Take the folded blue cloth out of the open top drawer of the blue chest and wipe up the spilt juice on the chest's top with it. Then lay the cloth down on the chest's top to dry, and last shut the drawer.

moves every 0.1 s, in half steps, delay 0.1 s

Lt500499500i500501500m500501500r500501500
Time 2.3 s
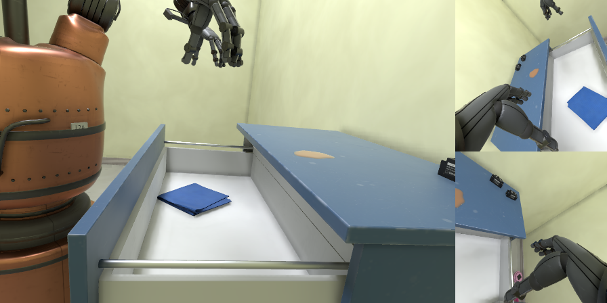C513 R494489350500600500578500438081t513490603i518589604m503590605r489590602e410402378 L484483458500600500421500561081t513510603i518411604m503411605r489410602e416382494

L501508491500500503500t500489501i500512501m500512500r500512500
L506520477502500504500i500513501r500512500
L511526471502500504500t500493501i500506500m500511500r500511500
L510524473502500504500t500495500i500503500
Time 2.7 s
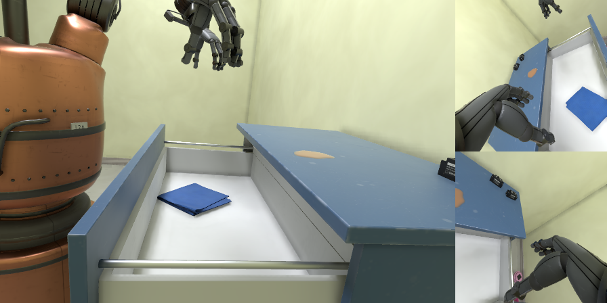C513 R494490350500600500578500438081t513490603i518589604m503590605r489590602e410402378 L485487454498600501421497561065t513500605i518423605m503422605r489422602e422383493

L506522475502500504500t500490501i500505501m500502500r500502500
L506520475502500504500t500497500i500502500
L509520474504500505500t500489500i500507500m500504500
L509522474504500505500t500503499i500498499m500500499
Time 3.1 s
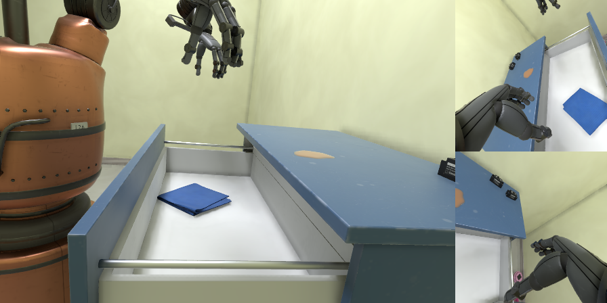C513 R494489350500600500578500438081t513490603i518589604m503590605r489590602e410402378 L487492449494600503421493561055t513493605i518427606m503425605r490424602e431384490

L508524471501500506500i500498500m500499500
L509526470501500506500m500498500
L510528468504500505500e546518484
L512530467504500505500t500501500e546524491
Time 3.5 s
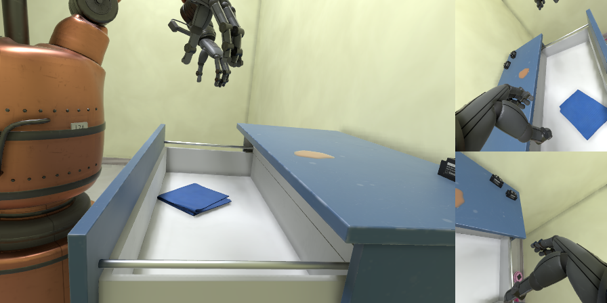C513 R494489350500600500578500438081t513490603i518589604m503590605r489590602e410402378 L489498443490599505421489560060t513497604i518425606m503424605r490424602e440387486

L512534462504500508500e551534497
L517548448506500509500e570556501
L519564435506500512500e589584507
L522576432505500513500e593608510
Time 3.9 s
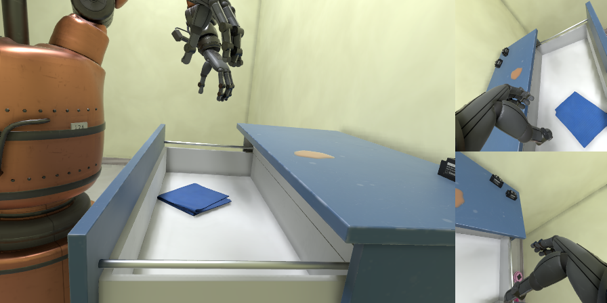C513 R494489350500600500578500438081t513490603i518589604m503590605r489590602e410402378 L492509432483598509422481560060t513497604i518425606m503424605r490424602e456400486

L521580439506500512500e586622510
L516586450506500509500e572632510
L514592460504500508500e556640511
L509598474503500507500e538644515
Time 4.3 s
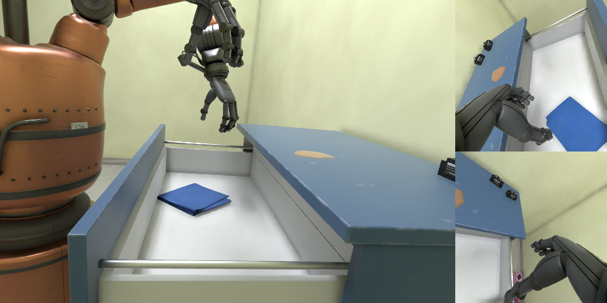C513 R494490350500600500578500438081t513490603i518589604m503590605r489590602e410402378 L495525421475596513424472559060t513497604i518425606m503424605r490424602e469421487

L505598486503498507500e521640515
Re498500499 L502596494501498506500e506636516
L501588498502500504500e498612506
L500566500e498570496
